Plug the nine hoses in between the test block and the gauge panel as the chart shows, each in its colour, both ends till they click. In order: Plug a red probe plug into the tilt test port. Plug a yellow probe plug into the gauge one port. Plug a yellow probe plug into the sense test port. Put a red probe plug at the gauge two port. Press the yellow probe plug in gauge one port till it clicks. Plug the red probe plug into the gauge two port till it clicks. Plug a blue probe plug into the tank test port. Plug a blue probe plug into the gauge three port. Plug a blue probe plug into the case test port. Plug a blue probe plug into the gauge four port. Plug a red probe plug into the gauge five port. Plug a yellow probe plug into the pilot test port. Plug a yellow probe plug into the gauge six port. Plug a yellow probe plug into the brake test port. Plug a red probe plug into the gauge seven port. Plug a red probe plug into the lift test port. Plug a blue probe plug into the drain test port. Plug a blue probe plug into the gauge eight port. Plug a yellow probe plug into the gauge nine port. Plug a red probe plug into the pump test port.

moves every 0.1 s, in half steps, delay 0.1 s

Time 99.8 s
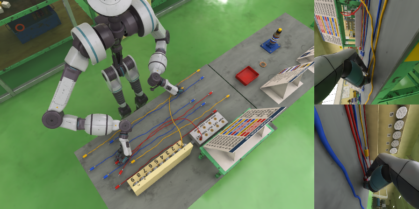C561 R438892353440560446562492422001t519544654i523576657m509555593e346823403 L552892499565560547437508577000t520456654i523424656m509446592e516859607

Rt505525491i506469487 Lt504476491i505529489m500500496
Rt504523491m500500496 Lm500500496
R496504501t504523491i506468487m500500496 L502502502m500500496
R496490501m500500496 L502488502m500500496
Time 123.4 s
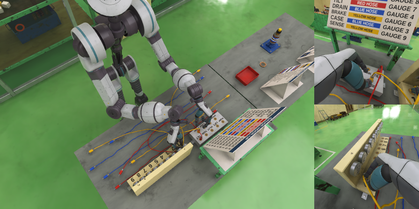C561 R545874375549583476431521431000t517550652i527574654m509556579e434862439 L581870411476580445406495533014t521466653i523418654m509446593e524870547

hold
hold
hold
R503516495500500500500
R503520495i504476490
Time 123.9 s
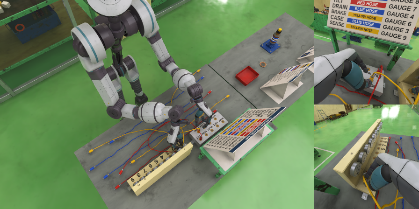C561 R545874375549584475430521432000t516550652i524574653m509556579e434862439 L581870411476580445406495533014t521466653i523418654m509446593e524870547

Rt508518493i503482494m500500502
R503516495t506502499i501494499m500500506 L502502498
R503512495t505490501i499503501m500497510
R505504495t505489501i499505501m500499511
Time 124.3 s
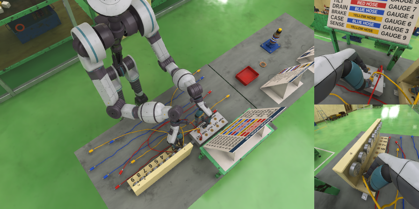C561 R544874375549583475430521432000t517548652i524573654m509555582e434862439 L581870411476580445406495533014t521466653i523418654m509446593e524870547

R509486492t505490501i499505501e510490488
R510466490t503503500i500499500m500501504e515486481
R507472495t502517496i502487496m500500499
Rt502528492i504476492m500500496
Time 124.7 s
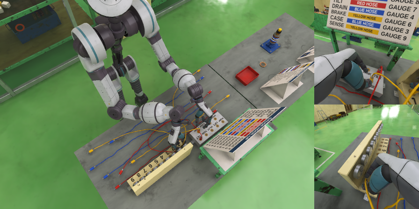C561 R546871373549583475430521432004t522541653i524576654m509554592e435861437 L582870411476580445406495533014t521466653i523418654m509446593e525870547

R500502502t499498501i500502501m500500501
R498504500t500499500i500503501
Rt501509497i501494498m500501500
R498508500t502521492i503481492m500500496
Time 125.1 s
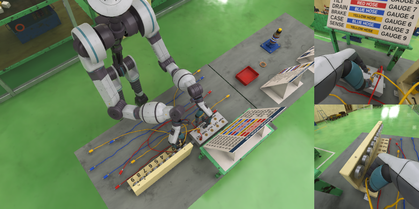C561 R546871373549584475430521432000t522547652i525571653m509554592e436860437 L582870411476580445406495533014t521466653i523418654m509446593e524870547

R500516500t502519493i503482493
R498528500t502518493i503485494m500500496
R496538501t502519492i503487494m500500496
R496542503t502522490i502485493m500500496
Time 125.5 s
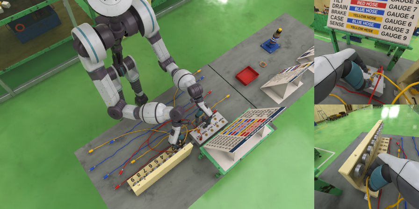C561 R547873373550583475430521431000t523552651i527562651m509555587e436861437 L582870411476580445406495533014t521466653i523418654m509446593e524870547

R496540501t498493503i496513505m500500507
R494522501t497489502i497515505m500500508
R491490506t498485502i497518505
R491458508t498484500i497517502e500494490
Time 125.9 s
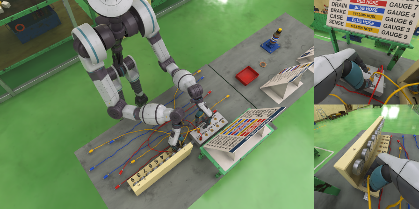C561 R547878373549584476430521432000t522544653i525570654m509554592e435862439 L582871411476580445406494533014t521466653i523418654m509446593e524870547

R483450518t499487500m500500501
R475466527t500494500i499505500
R479486520t501501500i500499500
R491496508
